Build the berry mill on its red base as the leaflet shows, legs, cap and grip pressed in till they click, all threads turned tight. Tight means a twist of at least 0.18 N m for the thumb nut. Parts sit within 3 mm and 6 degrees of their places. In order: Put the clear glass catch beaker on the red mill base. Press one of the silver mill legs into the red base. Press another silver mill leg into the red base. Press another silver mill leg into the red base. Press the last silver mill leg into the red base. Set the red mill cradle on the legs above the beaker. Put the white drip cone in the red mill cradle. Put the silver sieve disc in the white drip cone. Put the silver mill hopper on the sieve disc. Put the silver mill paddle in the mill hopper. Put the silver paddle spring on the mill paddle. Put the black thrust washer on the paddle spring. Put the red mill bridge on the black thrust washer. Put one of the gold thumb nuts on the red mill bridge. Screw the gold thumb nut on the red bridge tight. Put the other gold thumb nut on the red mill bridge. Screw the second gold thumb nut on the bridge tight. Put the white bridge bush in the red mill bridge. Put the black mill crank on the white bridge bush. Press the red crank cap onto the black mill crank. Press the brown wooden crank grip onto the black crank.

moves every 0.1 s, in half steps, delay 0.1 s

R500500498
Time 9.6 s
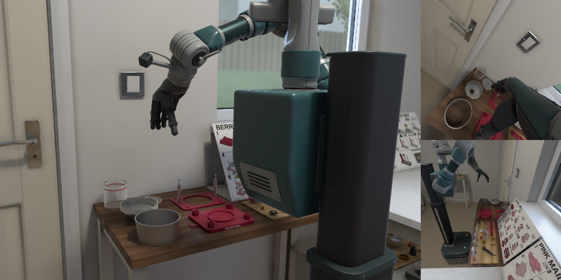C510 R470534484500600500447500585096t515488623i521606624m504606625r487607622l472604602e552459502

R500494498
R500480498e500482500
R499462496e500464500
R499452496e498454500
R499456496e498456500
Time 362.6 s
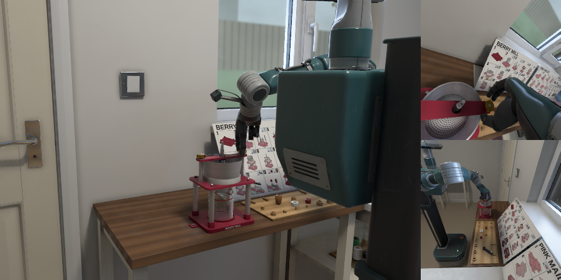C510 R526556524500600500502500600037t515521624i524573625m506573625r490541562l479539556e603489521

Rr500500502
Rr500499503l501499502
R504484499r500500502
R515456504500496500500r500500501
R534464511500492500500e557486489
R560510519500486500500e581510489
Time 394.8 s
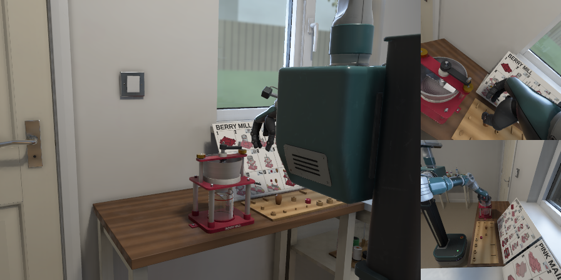C510 R545556531495600498447499585031t515524625i524569626m506570625r490540566l479539560e642499510

R578558534501510496500
R579556536501510496500
R581558536501510496500
R581558536502510498500
R580558534501510496500
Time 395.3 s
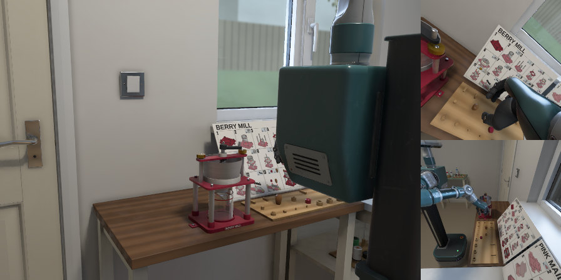C510 R566571541497600499455499589031t515524625i524569626m506569625r490540566l479539560e657508500

R580558534499512496500
R576560532499510496500
R569566529502510498500
R554574522
R534576513502504498500
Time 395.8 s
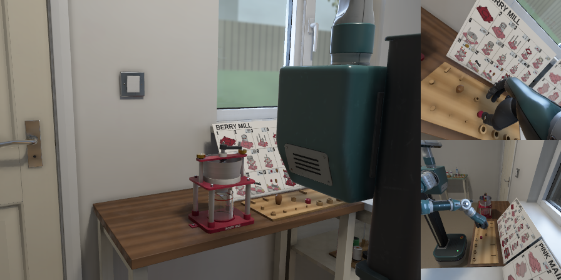C510 R585587549500600499462500593031t515524625i524569626m506569625r490540566l479539560e665513491

R517568505
R504552501500502500500
R500528498
R499510496
hold
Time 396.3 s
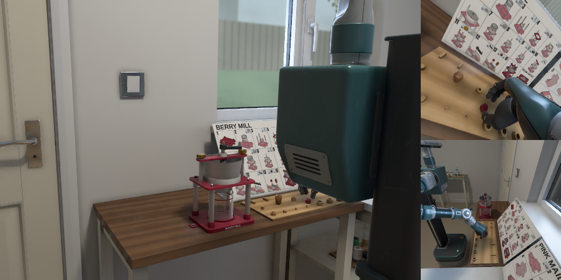C510 R588600551500600499464501593031t515524625i524569626m506569625r490540566l479539560e664515493

hold
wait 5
R498496500
hold
hold
hold
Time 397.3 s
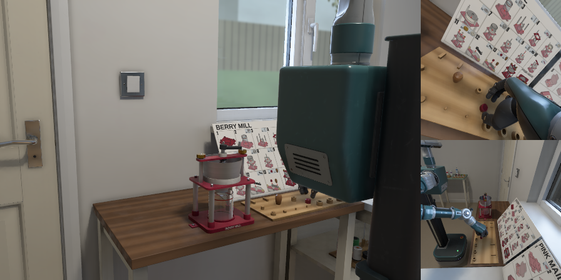C510 R588600551500600499464501593031t515524625i524569626m506569625r490540566l479539560e664515493

R500512498502500500500
R500524500
R498528500
R498522500
R499512496
hold
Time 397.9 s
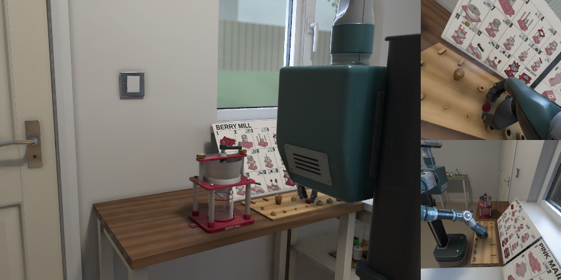C510 R588605551500600500464500593031t515524625i524569626m506569625r490540566l479539560e662516495

hold
hold
Rt500503500i500496500m500498500
Rt500505500i500494500m500496500
Rt500505500i500493500m500496500
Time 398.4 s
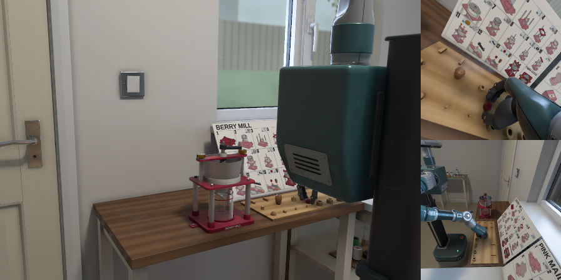C510 R588606551500600500464500593028t515525625i524568626m506569625r490540566l479539560e662516495

Rt500505500i500493500m500496501
Rt500505500i500493500m500496501
Ri499493500m500495500
Rt500505500i499493500m500494500
Rt500500499i499498499m500494499
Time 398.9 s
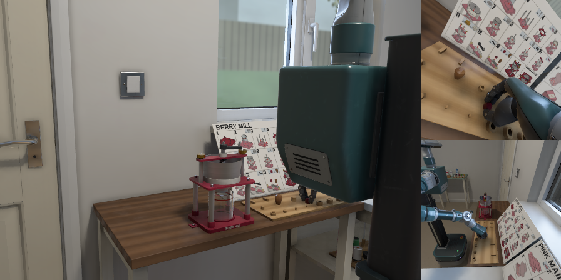C510 R588605551500600500464500593015t515531625i524559627m506562626r490540566l479539560e662516495

Rt500503499i500497498m500499499
R500500498t501508498i499494498m500498499l500500499
Rt501514496i499492498m500497498r500500497l500500497
Rt501513497l501500497
hold
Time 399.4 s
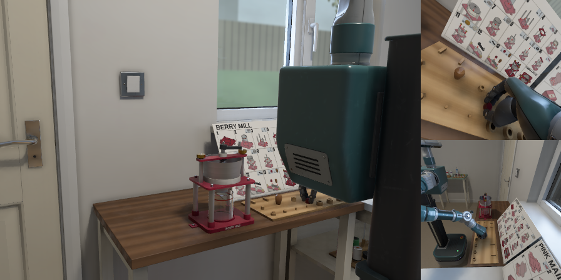C510 R588606551500600500464500593012t515531624i524557626m506560625r490540564l479539558e662516495

Rm500495498r500500497l501501497
hold
hold
Rt502512497r500500497l500500498
Rl500500498
R500494498t502513496i498492497l500500498
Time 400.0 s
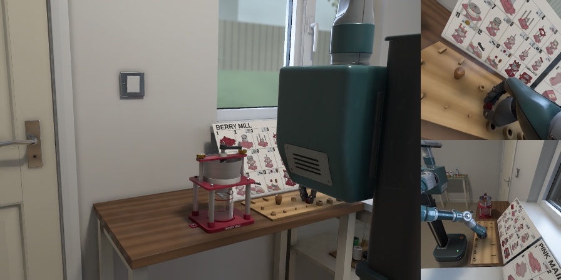C510 R588606551500600500464500593012t515532625i525556626m506560625r491540560l479540554e662516495

R500472498r499501498l500501498
R500442498
R497412496t503513496
R495394495t503514496m500494497r500501499l500501499
R487388492
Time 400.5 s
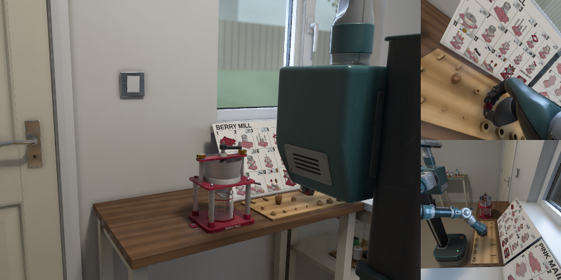C510 R588596551500600500464500593012t515532625i525556626m506560625r490541557l479541552e665515491

R473390486t502515496i497491497r500501499
R452400477r500502499
R434414468
R419430460500502500500
R408442456e448466557
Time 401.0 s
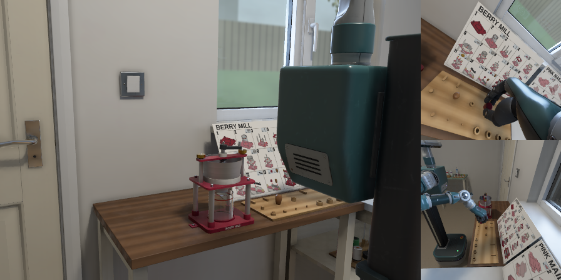C510 R580570547500600500464500593012t516532625i524557626m506560625r490543556l478542551e665512491

R403450453
R404450455
R403454453498502500500
R403452453
R401452453e401452552
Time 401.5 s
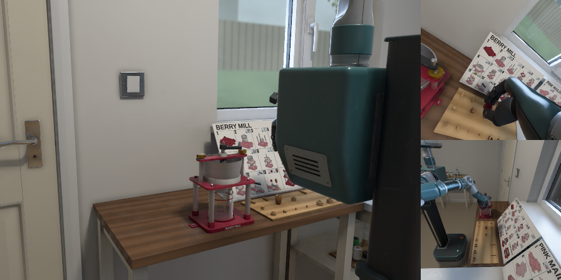C510 R556557537500600501465500594012t516532625i524557626m506560625r490543556l478542551e648503507

R401452453e400450544
R403452453e394450535
R403454453500502500500
R403452453
R403454453
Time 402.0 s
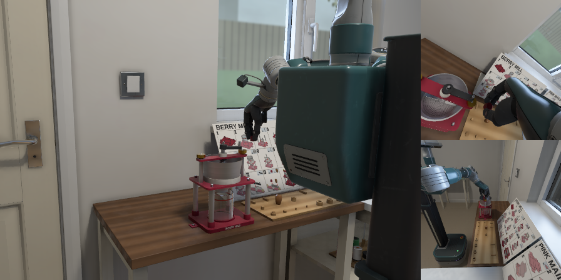C510 R532545526500600500466500594012t516532625i524557626m506560625r490543556l478542551e622491518

R408462456e399464504
R419478460e409472498
R447508472500502500500
R473532484
R493532495
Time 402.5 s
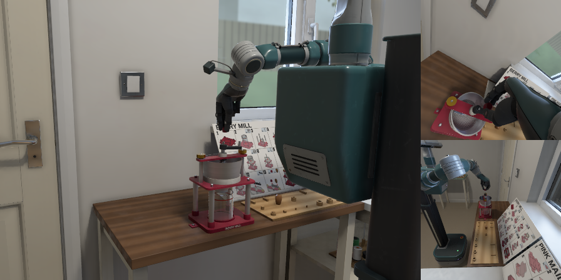C510 R511538516501600501467499594012t516532625i524557626m506560625r490543556l478542551e598483519

hold
hold
hold
hold
Rt501515495m500495498
hold
